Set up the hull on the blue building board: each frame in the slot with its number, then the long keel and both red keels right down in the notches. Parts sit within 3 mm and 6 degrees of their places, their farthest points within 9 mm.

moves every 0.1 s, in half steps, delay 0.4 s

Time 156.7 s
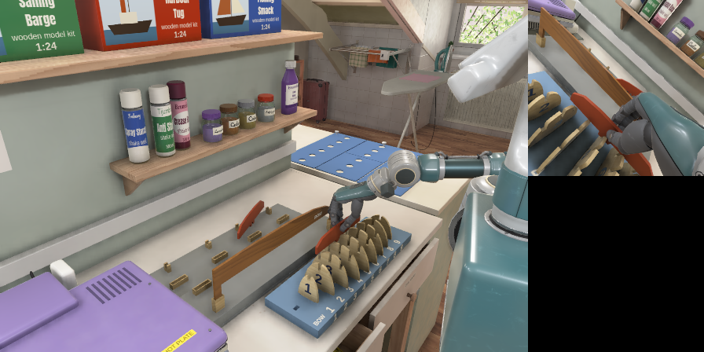C525 R551637474484599500409486540000t518541624i521559627m503553625r487549621l472559609e660585446

hold
hold
R500508498496498501500e501506498
R500506500495496503500
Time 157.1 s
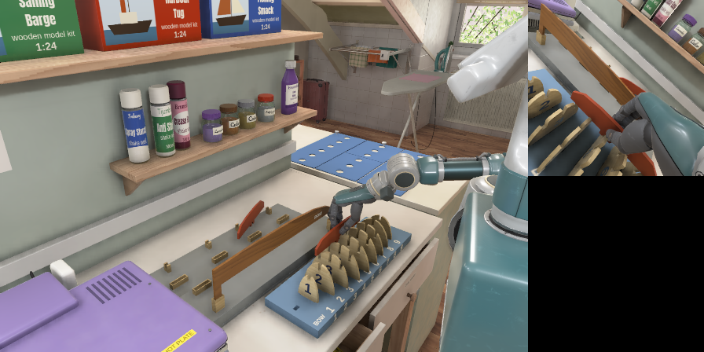C525 R551639474484599500409485539000t519542623i521559627m503553625r487549621l472559609e660585446

hold
hold
hold
R500504498t499510496i500493498m500497499r500499499
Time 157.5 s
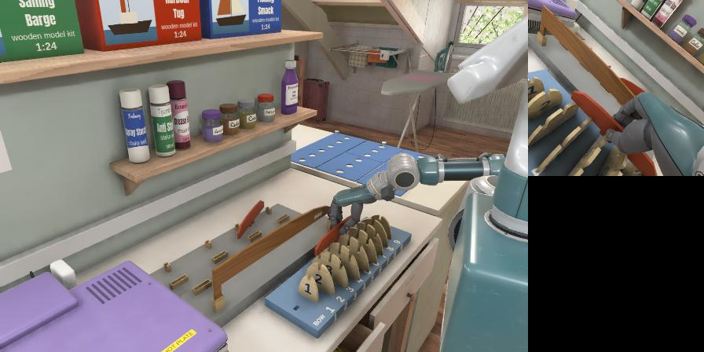C525 R551639474482598497409485538000t519542623i521559627m503553625r487548621l472559609e660586446

R500502498t501500500i500499500m500499500r500499500
R500498498t500499500i500501500m500501500r500501500l500501500
R500494498t499498500i500501500m500502500r500502500l500502500
R500482498t499498500i500502500m500502500r500503500l500503500
R499468496t499498500i500503500m500503500r500503500l500504500
R499462496t500497500i500503500m500503500r500504500
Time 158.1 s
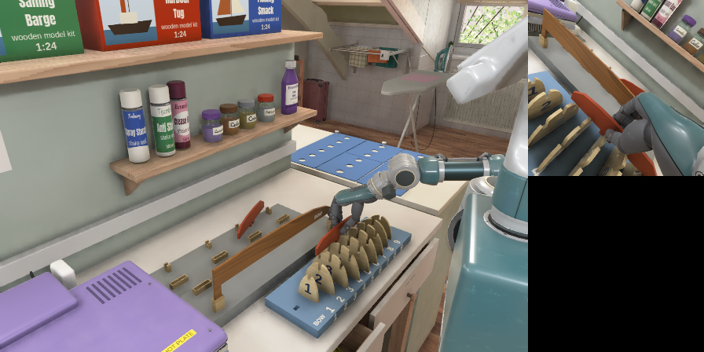C525 R551639474482598497409485538001t520541624i521560627m503554626r487549621l472559609e661585446

R497464497t499497500i500501499m500504500r500506500l500501500
R498478499t498497501i500499499r500508500
Rt497497501i500498499m501502500r500506501
Rt497498500i500498499
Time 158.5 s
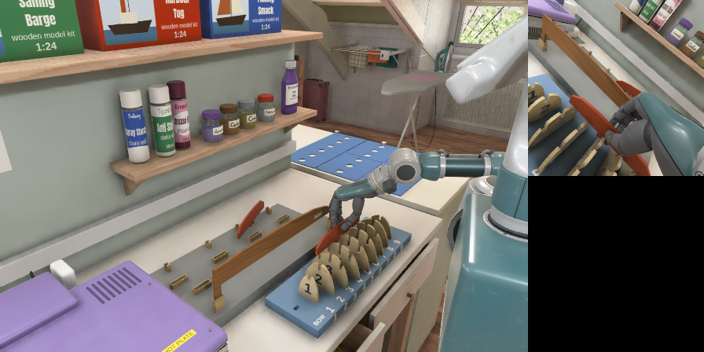C525 R551633474483598497409485538008t519538624i521563627m503558625r487553621l472563609e661585445

Rt498499500
hold
hold
hold
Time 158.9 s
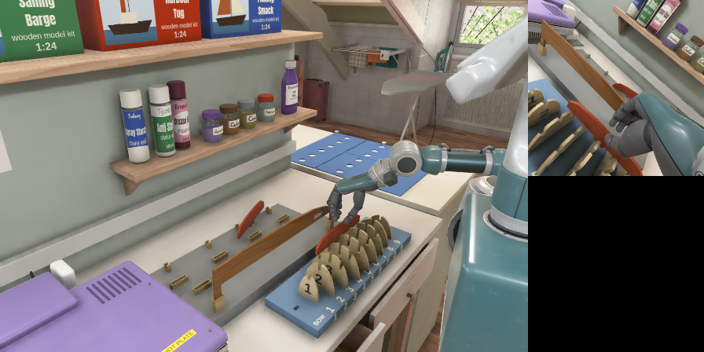C525 R551631474482598497409485538012t516534624i521561626m504560625r487560622l472563609e661585445

R497500497
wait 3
R497500497499508494500t500505500i500496500m500495500r500495500l500494500
R495500497499516488500
R495500495500520485500t500505500i500495500m500495500r500494500l501494500
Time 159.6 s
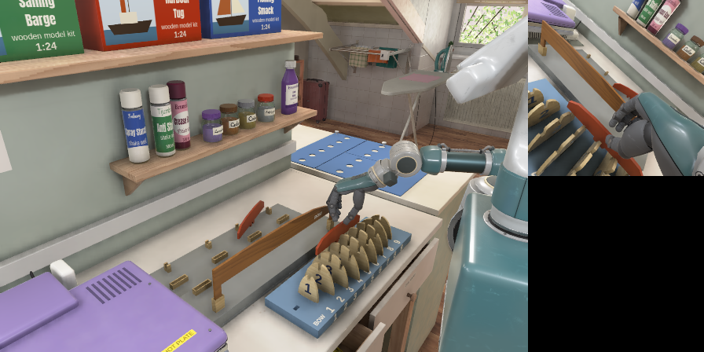C525 R551631474482598497409485538012t515534625i521561625m504561625r487561622l472563609e661585446

R495500495502520485500t500505500i500495500m500494500r500494500l501494500e481502521
R495498497502522485500t499505500i500495500m500495500
R496498499501520487500t500503500i500496500m500499500
R497500497500512492500t500507498i500496499m500498499
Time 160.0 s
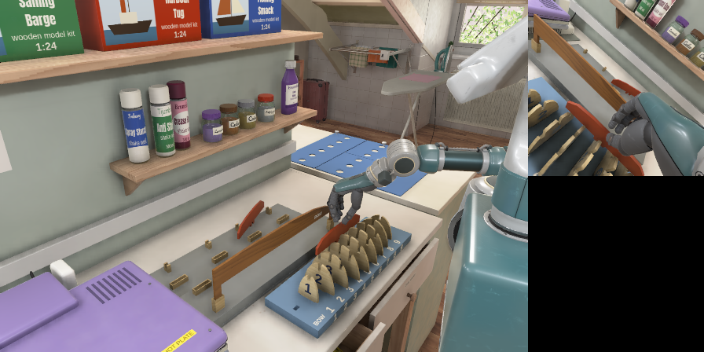C525 R550631474489599498412491547003t516538625i521557625m504556626r487555622l472557609e658584448

Rt502516494i499492497m500496498
Rt502517493i499492496m500495497
Rt501506498i499496498m500498499
Rt501502499i500497499m500499500
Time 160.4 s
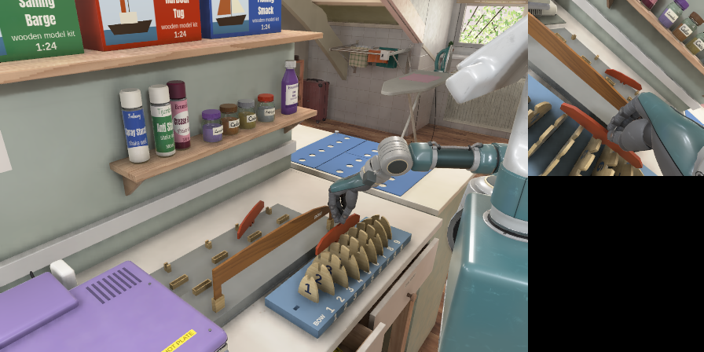C525 R550631474497600499418498558000t515542625i521553626m504552625r487551622l473553609e654584453

R500502498i500498499
R501504496m500499500
R501508496t500503499
R501510496
R501512498
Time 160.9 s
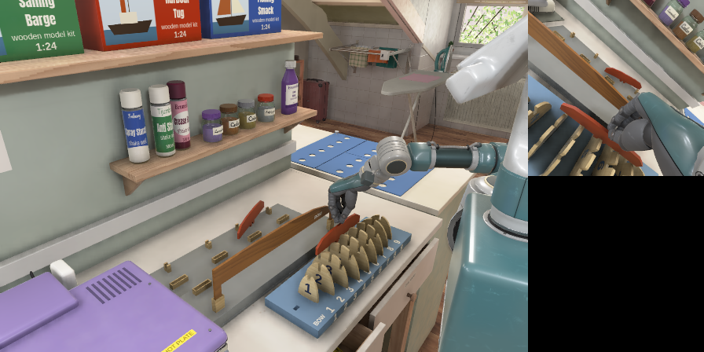C525 R550631474497600499419498558000t515543624i521553626m504551625r487551622l473553609e654584453

R501516498498500499500
R501518498t501507498i500495499m500501501
R501520498t502517494i499490497m500499500
R501520498t503524489i498487494m501496498
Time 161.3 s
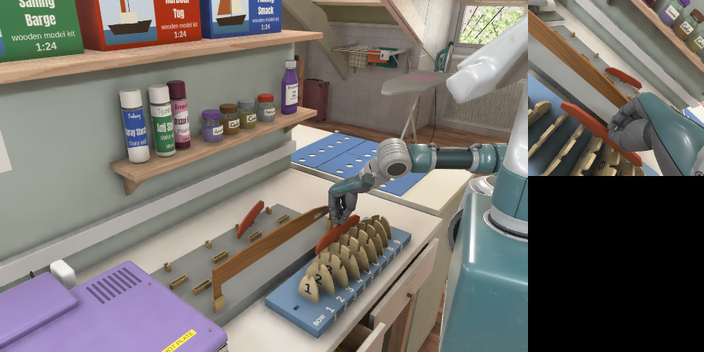C525 R550632474497600500418498558000t515543624i521554625m504548624r487551622l473553609e654583453

R501520498i498487494r500496500l500496500
R501518498t503519491i499488495m500496499r500498500l500497500
R501518498t503520491r500501500l500501500
R502518500t503521490i499486494m500496498
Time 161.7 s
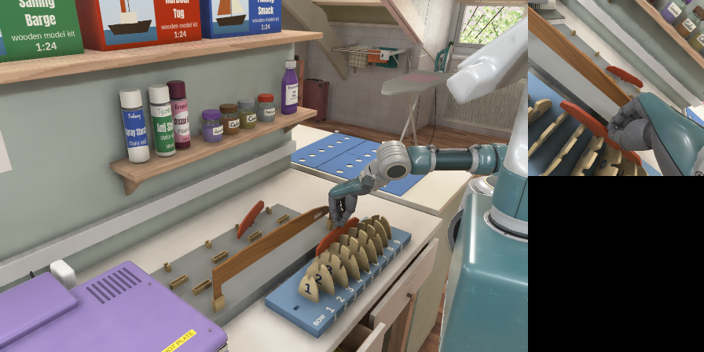C525 R550634474497600499418498558000t515545624i521553626m504549624r487551622l473553609e654583453

R502518500t503520490i499486494
R502518500
R501520498
hold
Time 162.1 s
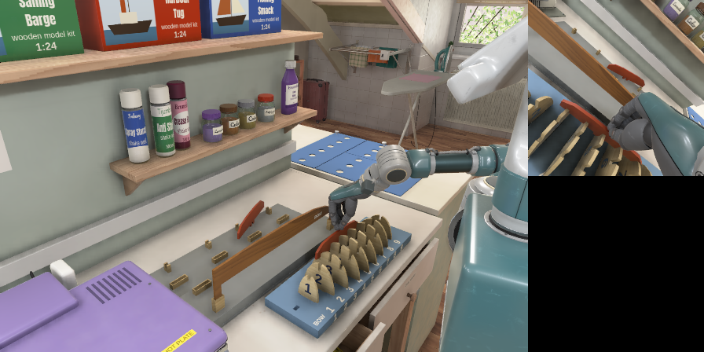C525 R550637474497600499418498558000t515547623i521554626m504548624r487550622l473552609e654583453

hold
hold
R502518501
R505518505
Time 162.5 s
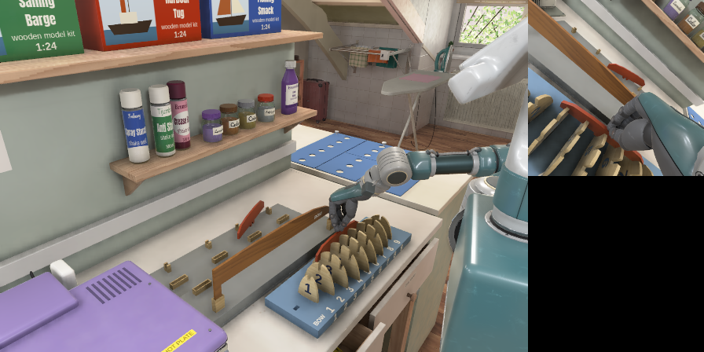C525 R551637474497600499418498558000t515547623i522553626m504549623r487551622l472553610e654583453

R505518505
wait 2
R502508501t502516492i498489495m500498499r500501500l500502500
R502498501t501502498i499498498m500506501r500507500l500506500
R502488501t500486502i500509500m500513502r500514500l499513500
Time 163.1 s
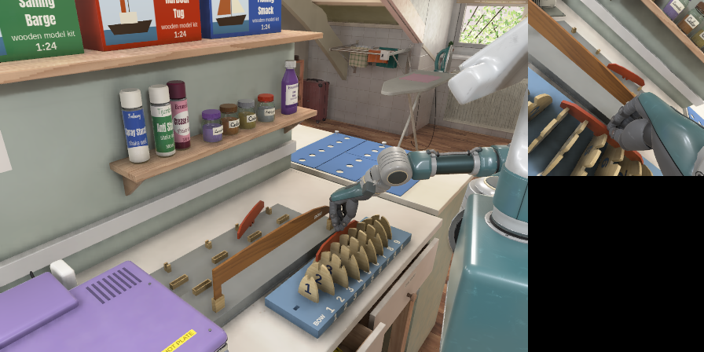C525 R551637474497600499418498557000t515547623i522554626m504549623r487551622l472553610e655583452

R500480498t500481502i500512500m500510501r501511500l500509500
R499474494m500511501r500509500l500507500e503506497
R499470494t500491500l501506500e503508497
R496456499
R489444507500498500500
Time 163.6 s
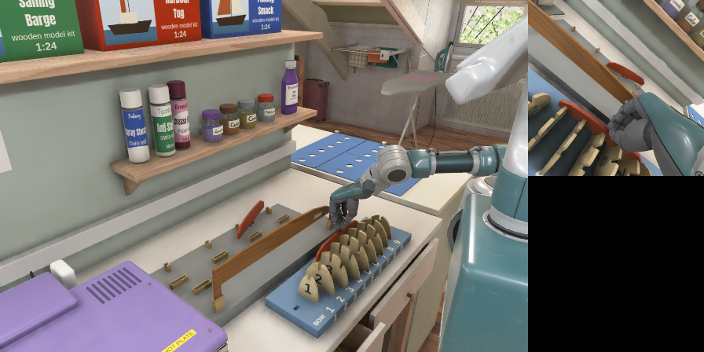C525 R552636475498600498418499558003t515540623i521558625m504558625r487561622l472562610e655583452

R470456522500492502500
R448478538500488502500
R429494553500484502500
R417500562500482502500
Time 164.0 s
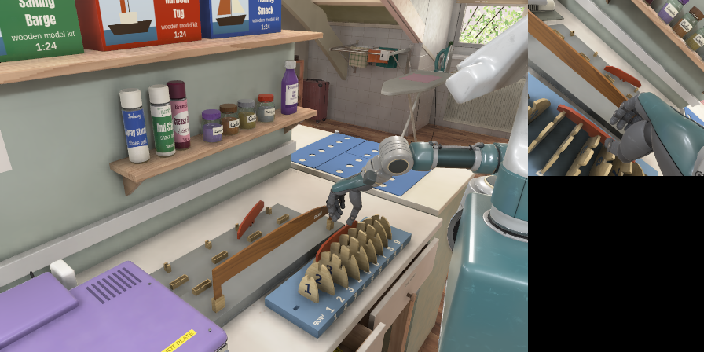C525 R551628475497600499418499558023t515528624i521566625m504566625r487567622l473569610e654583453

R416502567501480504500
R416500567501480504500
R417500564501482504500
R417500564501482504500
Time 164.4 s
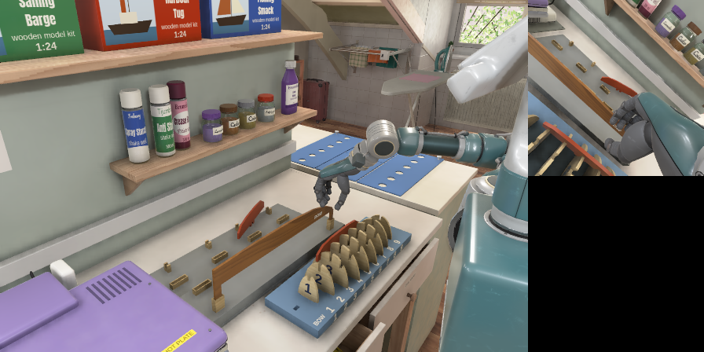C525 R540624484497600498413498550024t515528624i521566625m504566625r487567622l473569610e642581463

R417500564501480506500
R417504564501480506500
R419518562501482504500
R424538558501484504500
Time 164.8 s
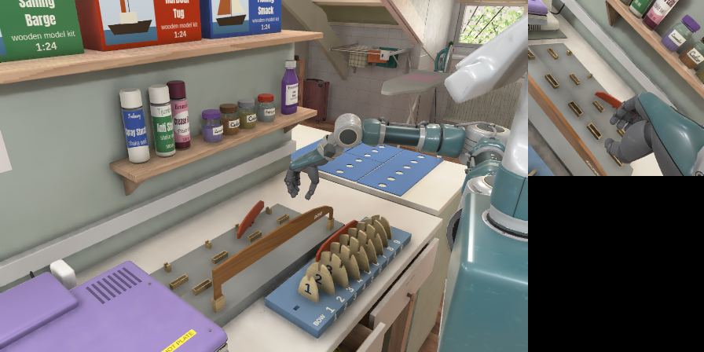C525 R521624499495600497407496537024t515528624i521566625m504566625r487567622l473569610e624579472

R429556555501484504500e399508509
R439566551501486504500e399514501
R452570539503488503500
R467572525502492501500
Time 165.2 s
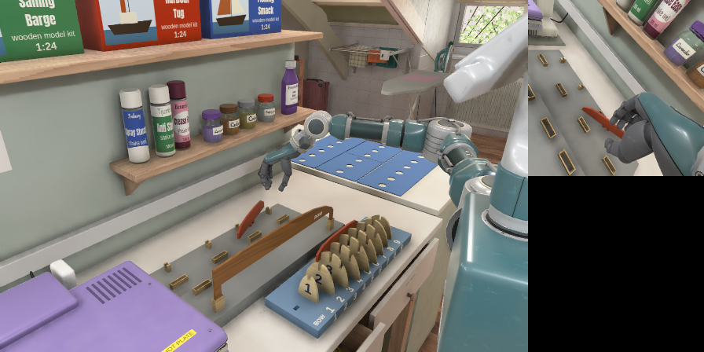C525 R504627513493600496403494523024t515528624i521566625m504566625r487567622l473569610e603580477

R486552512
R499528502
R503510497
hold
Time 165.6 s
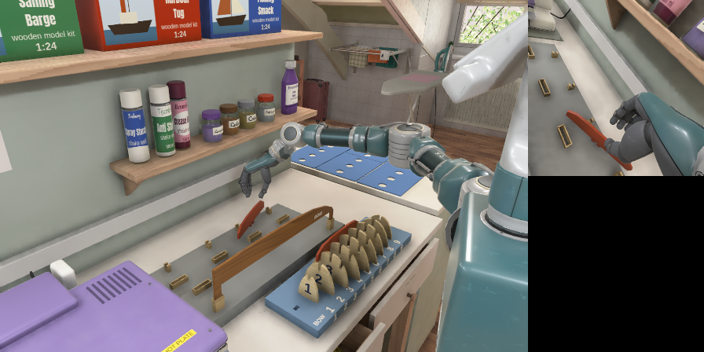C525 R491641523492600495401492513024t515528624i521566625m504566625r487567622l473569610e584585476

hold
hold
hold
hold
